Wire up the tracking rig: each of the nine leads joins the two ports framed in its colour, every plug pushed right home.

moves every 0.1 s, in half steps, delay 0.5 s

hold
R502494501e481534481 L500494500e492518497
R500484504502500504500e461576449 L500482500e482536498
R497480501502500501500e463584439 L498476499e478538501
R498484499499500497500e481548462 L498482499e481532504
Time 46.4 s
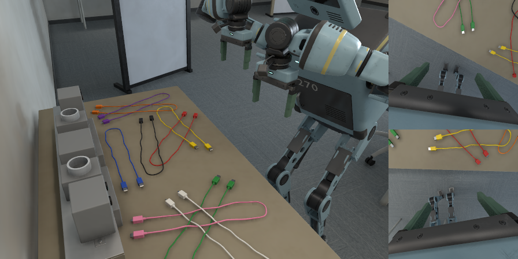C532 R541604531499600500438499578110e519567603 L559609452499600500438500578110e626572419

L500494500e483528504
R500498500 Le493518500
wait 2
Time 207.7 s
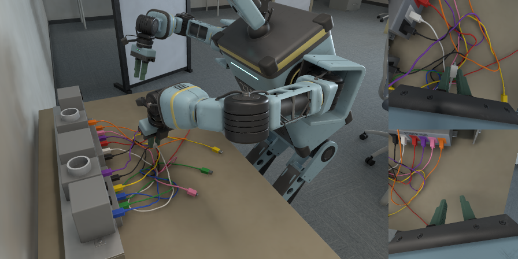C532 R445627553479596480431500572032e490591632 L465652466477593529578500563016e531585396

L445470486501436503500e475474551
L444470488499436502500
L444472488498436503500
L446476488500438504500
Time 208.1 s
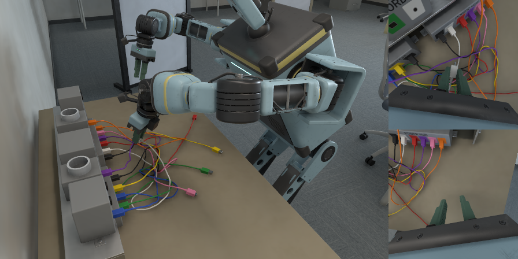C532 R445627553479596480431500572032e490591632 L454646464465592517545500589016e527578403

L452488486500450504500
L456504487499464502500
L467518489500482500500
L478520491
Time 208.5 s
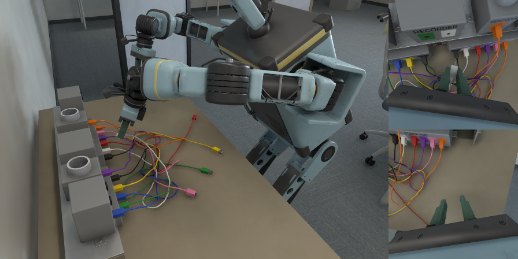C532 R445627553479596480431500572032e490591632 L440639461459591497493500600016e521573414

L485514493499500502500
L489504495
hold
hold
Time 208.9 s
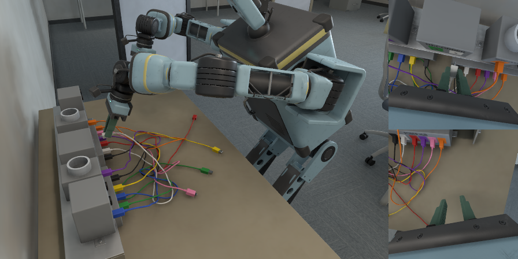C532 R445627553479596480431500572032e490591632 L430638459461590483460500592016e516574426

hold
hold
L498500499
L497502498
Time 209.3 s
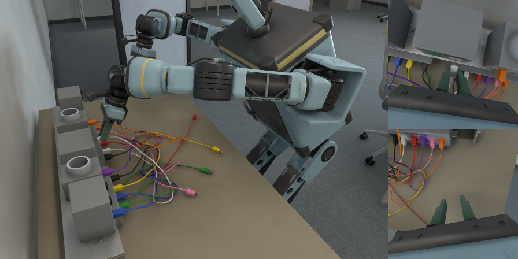C532 R445627553479596480431500572032e490591632 L427640457460590482459500591016e514578429

L490502496e495500511
L485502493
L482500491
L479500489
L471500486
L470502488
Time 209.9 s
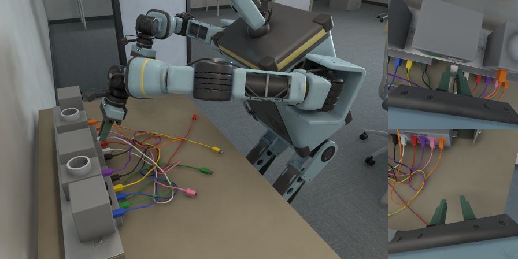C532 R445627553479596480431500572032e490591632 L426640457460590482460500591016e514578429

hold
L479502492
L490502496
L502500501
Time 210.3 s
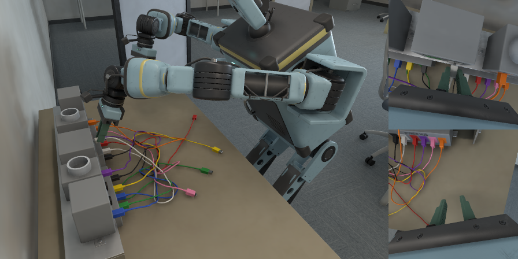C532 R445627553478596480431500572032e490591632 L425640456462591482459501591016e513579432

L503500502
hold
L501500503500500500500
hold
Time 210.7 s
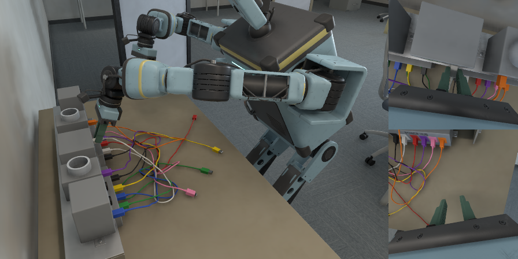C532 R446627553478596480431500572032e490591632 L423640455462591482460501591016e513581433

hold
R507504481500492500500 L502500504500500500516
R518510460499480502500 L505498503
R530516429497466501500 L516486508
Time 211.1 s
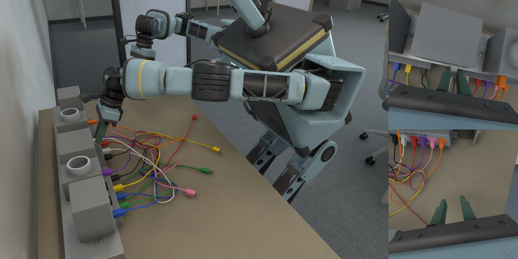C532 R445627553479596480431500572032e490591632 L423640455460590482459500591016e513579431

R542520403496454502500 L529470506
R548524386496446502500 L545466500501502498500e522456464
R552528379496442502500e439500431 L558466487501504498500
R554528376494440501500e438504418 L576476458502506497500
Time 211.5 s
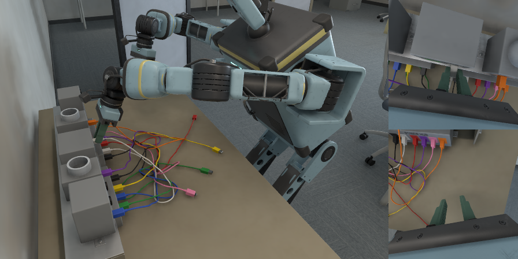C532 R445627551479596479429500571032e489591631 L423640456460590481459501591016e513579431

R556528377494440501500e440510408 L591486434502510494500
R557528380496442500500e445514399 L599494421502512494500
R556526377496442500500e451514391 L601490419503512495500
R555528379494440498500e459518385 L602494417502510494500
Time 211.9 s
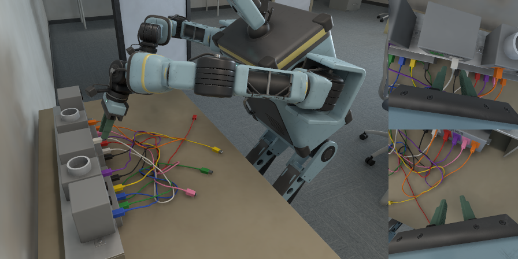C532 R452631536484595473413500550032e480592622 L428636457460590482459500591032e516573427

R557530380494440498500e468522378 L602494417502510494500
R556528381494442498500e478524373 L601492419502512494500
R556526384496442500500e489524370 L602494417502512494500
R555526386496442500500e502526369 L600494416502512494500
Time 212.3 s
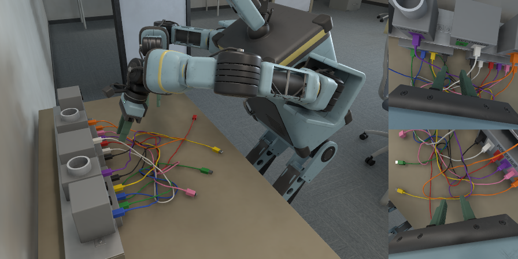C532 R465638506499594466400500502032e466593602 L448631445461591485466500594032e528565407

R556528384495440497500e515528363 L602494417502512494500e619534438
R555528386495442497500e528526362 L601494419502510494500e621550446
R554528388497442498500e542524361 L599492418500510493500
R551526397497446498500e554520369 L597492421500512493500e620556471
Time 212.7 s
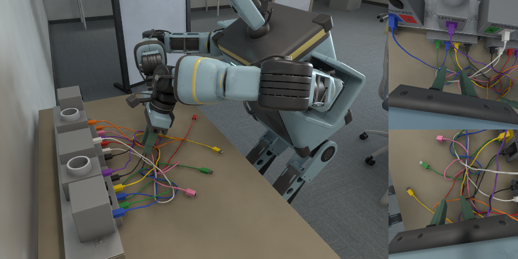C532 R477644480516593466409501458032e459598575 L470630428463592490474500597032e549563387

R547524407497450498500e562514379 L595492425502510494500e614560480
R536522424497460498500 L583496432500508496500
R529524443498470499500 L566496444499508497500
R514524466498482499500 L544496464499506497500
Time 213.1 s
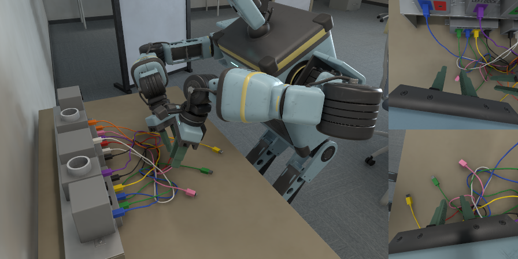C532 R489650455532591474436501423032e462603545 L491628410466594494482500598032e575570373

R505524484498492499500 L528498478
R500516496499498502500 L512498489499500497500
hold
hold
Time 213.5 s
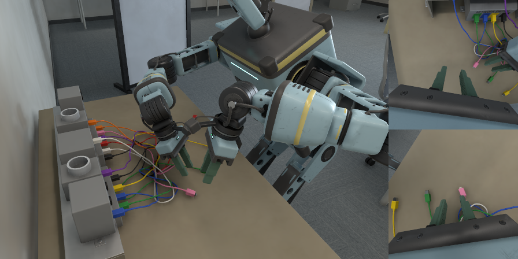C532 R499655434541590487469501405032e474607519 L511627394469595497490499599032e600582369

R497500501500500500500
hold
R500500500
hold
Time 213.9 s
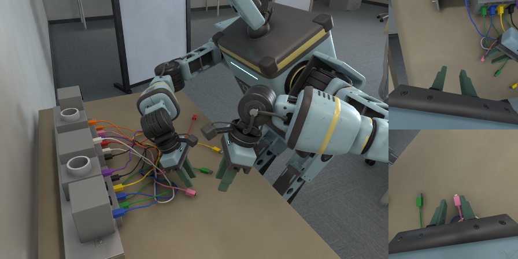C532 R501659430543590490478500403032e480609512 L518626388470595498493500600032e608586369

hold
R501500498
hold
hold
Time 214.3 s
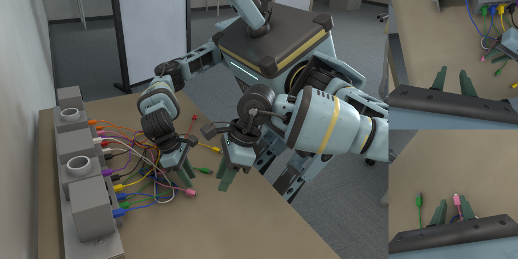C532 R501660429542590490478500403032e480609512 L518626388471596498493500600032e607585369

hold
R495514497502498508500
R492528495504496517500
R493536493504496517500
R493536496503496514500
R497532498
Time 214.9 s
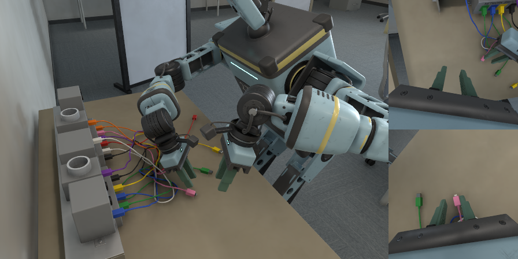C532 R501660429542590490478500403032e480609512 L518626388471596498493500600032e607585369

R498524499501500503476
R498514499
hold
hold
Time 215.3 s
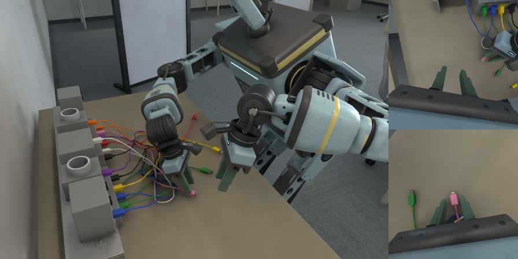C532 R499666428534594493480500402032e483609509 L518626388471596498493500600032e607585369

R502498501
R502480501
R497458501500502500500e489470507
R489442510498508499500
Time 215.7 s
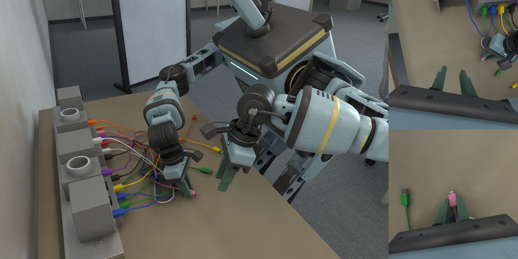C532 R499670428531595494481500402016e484611508 L518626388471596498493500600032e607585369

R477436521499520497500
R459434538499536494500
R444432555498552492500 L500500500
R435430566498560492500e431468606
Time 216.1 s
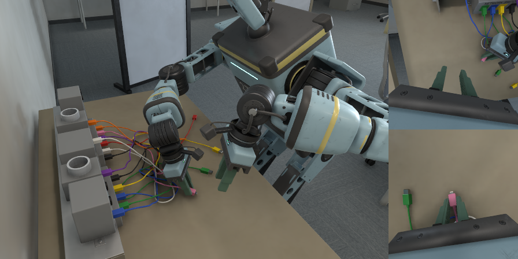C532 R499667428531595494480500402016e484610508 L518626388471596498493500600032e607585369

R430432570497562493500e441464609
R426442572497564493500e452474609
R424454575496564495500e462478613
R421468580496564495500e471482617
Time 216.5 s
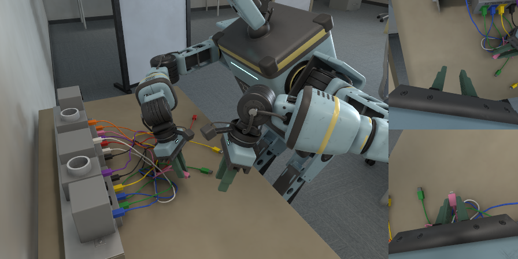C532 R493653434531594486461499408016e476604516 L518626388471596498493500600032e607585369

R416478584493564496500e481488620
R412490587493564496500e491496620
R409498592495564497500e500498613
R409502592496562500500e507498606
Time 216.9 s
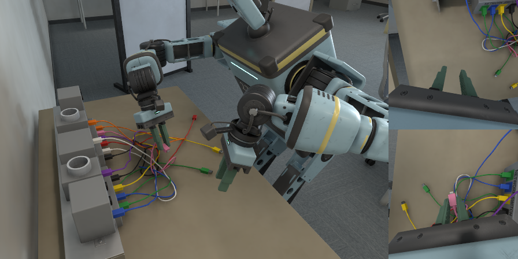C532 R478640450525592470423500436016e463597540 L518626388471596498493500600032e608585369

R409500592494564501500e513498596
R409500592494564501500e518498592
R408498593494564501500e522496582
R410500594494564501500e524500574
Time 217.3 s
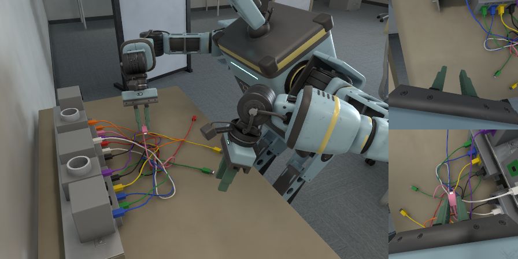C532 R462636466512590457404500474016e458594566 L518626388471596498493500600032e608585369

R410496594495564504500e523498564 Le501502498
R410500597497564505500e523500557
R413498597496562507500e520500543
R419498591496558507500e519500538
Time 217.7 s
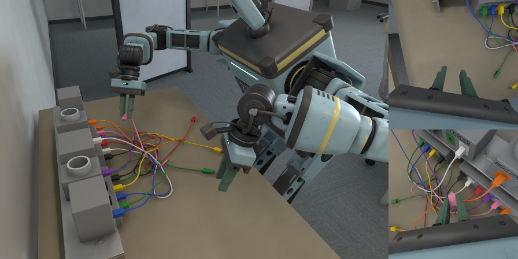C532 R440636488487587452404500527016e461594588 L518626388471596498493500600032e608586369

R428502580497552505500e513502525
R436510561500542504500e505504510
R447520540501530503500
R464524515501514503500
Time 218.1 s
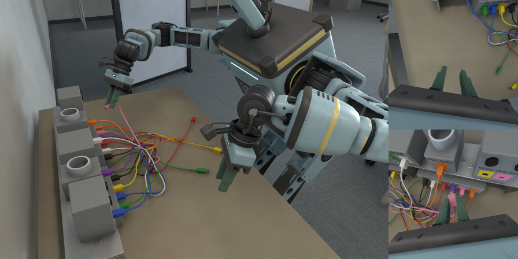C532 R423636506466585459423500564016e466594602 L518626388471596498493500600032e607586369

R477524500
R485516493
R489506495500500500500
R494498498
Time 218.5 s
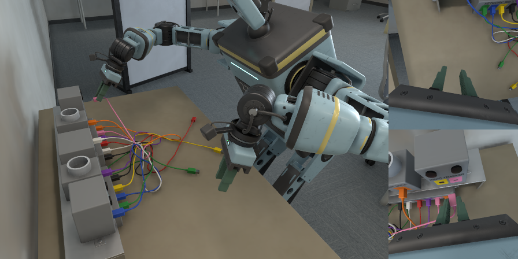C532 R407636523449582473453500589016e469595607 L518626388471596498493500600032e607586369

hold
hold
R500500500
hold
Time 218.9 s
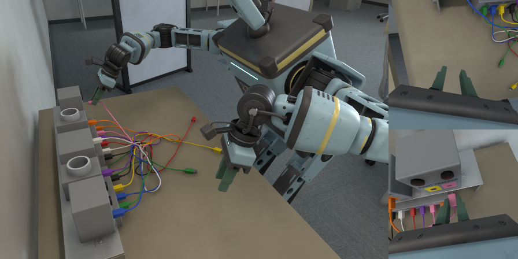C532 R401641524447581477459500591016e468597605 L518626388471596498493500600032e607586369

hold
R492500495
R486500489
R483500489
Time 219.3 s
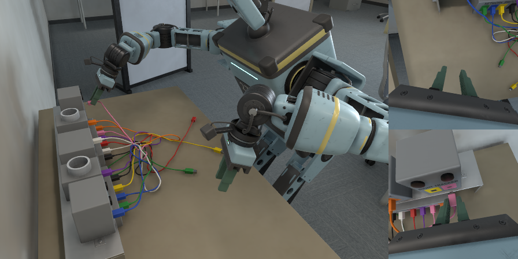C532 R400641524447581477459500591016e467597604 L518626388471596498493500600032e607586369

R483500494
R483500494
R479500492
R475502491
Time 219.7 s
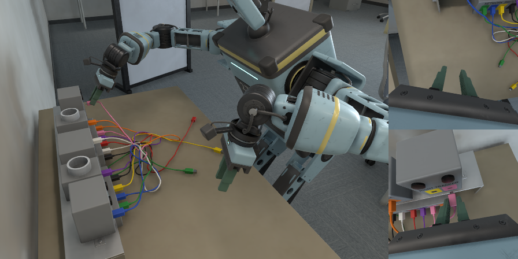C532 R399641523447581476459500591016e467597604 L518626388471596498493500600032e607586369

R471502489
hold
hold
R490502496
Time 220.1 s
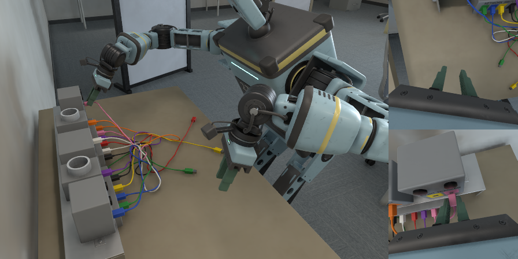C532 R397640522448582477459500591016e466597601 L519626388471596498493500600032e607586369

R502502501
R503500502
hold
hold
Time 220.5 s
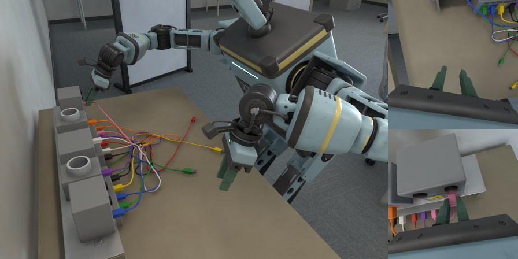C532 R396640522448583477459500591016e465597599 L519626389470596498493500600032e607586369

hold
R502500501498500499516
hold
R502500501
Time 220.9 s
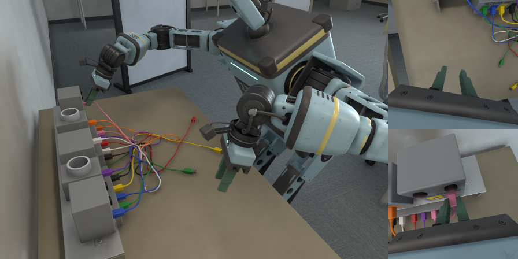C532 R396640522447581477459500591016e466597601 L518626388471596498492500600032e607586369

hold
R503498499
R514486504
R527472510500498500500e509482520
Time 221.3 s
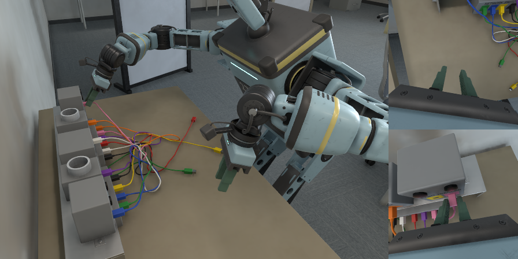C532 R396640522447581476460500591020e466597601 L518626388471596498493500600032e607586369

R546468503500488500500
R557474489501476498500
R567492464501460498500
R574508443502446497500
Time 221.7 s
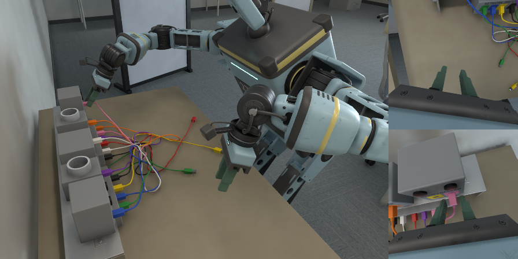C532 R397640522447581476460501591032e466597601 L518626388471596498493500600032e607586369

R580518432502438497500
R581518431502436497500e492502486
R582514433502436497500
R584510435504436498500
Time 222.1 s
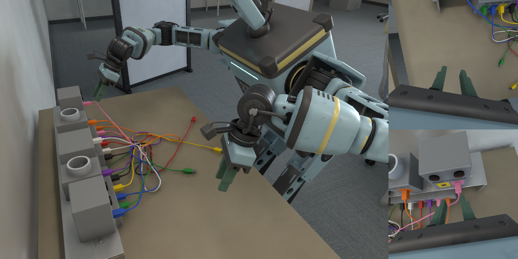C532 R408634521451582470448500586032e468594606 L518626388471596498493500600032e607586369

R586510434504436498500
R586510434503436499500
R586508434503436499500e481506448
R587506437503436499500e480504438
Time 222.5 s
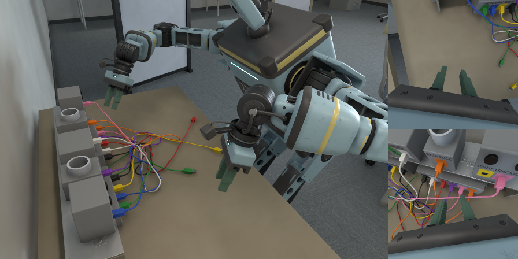C532 R425638507471583453416500554032e468596605 L518626388471596498493500600032e607586369

R587506437503436499500e480504431
R586508438504436500500e481508424
R583510439503436502500e485510415
R585514440503436502500e490514411
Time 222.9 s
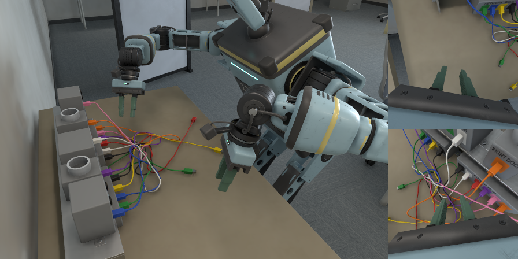C532 R444640492496585448400500508032e464597598 L518626388471596498493500600032e607586369

R583520443503438502500e495514407
R582526445501436503500e500516406
R576530446501436503500e507516403
R575534448502438504500
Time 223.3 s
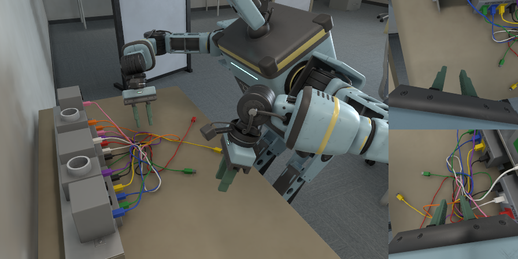C532 R462641479520587454408500461032e460598583 L518626388471596498493500600032e607586369

R571536450502440504500
R566534454500444504500
R554532463498454503500
R541530472499464502500
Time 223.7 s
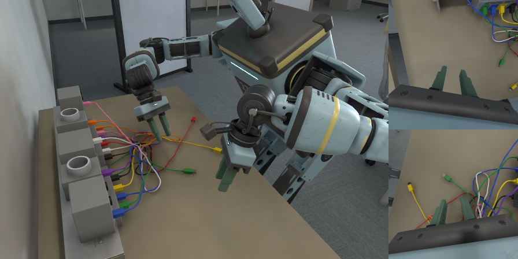C532 R480646467537588470437500423032e459601563 L518626388471596498493500600032e607586369

R524530484501478503500
R513526491499490502500e509504482
R504514498
R500504500500500500500
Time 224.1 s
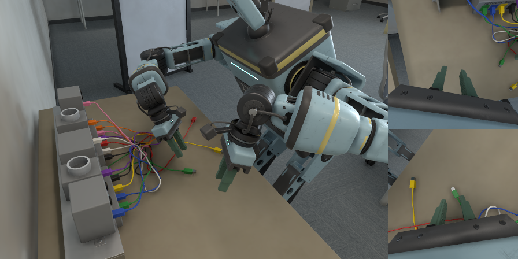C532 R495654456543589489476500403032e463606541 L518626388471596498493500600032e607586369

hold
hold
R495518504500496500500
R491538506500492500500
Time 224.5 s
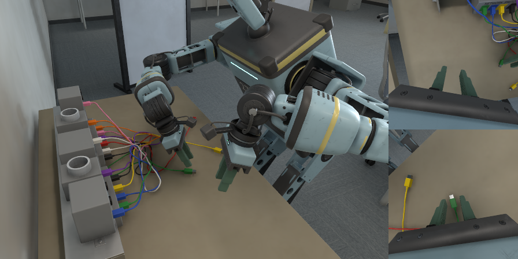C532 R499660453544590495490500401032e467608533 L518626388471596498493500600032e607586369

R490546508500492500500
R494542506499494502500
R498534503
R499526502502498501476
